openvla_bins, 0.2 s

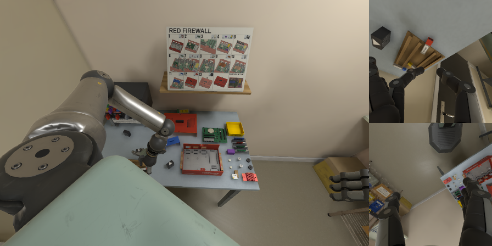R 410 176 278, 0 65 76, -83 -43 36, 126, tips 0 -75 145, 23 74 147, 0 74 147, -23 74 147. L -223 239 724, -47 67 58, 49 74 -46, 25, tips 0 22 145, 23 -103 129, 0 -21 146, -23 -100 131. Base. Camera 1655, 0 -64 -76

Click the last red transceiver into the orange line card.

129 128 128 128 128 128 255 128 128 128 128 128 128 128 128 128 128 128 128 132 135 129 119 159 165 51 128 128 128 128 128 128 128 128 128 128 128 128 128 128 128
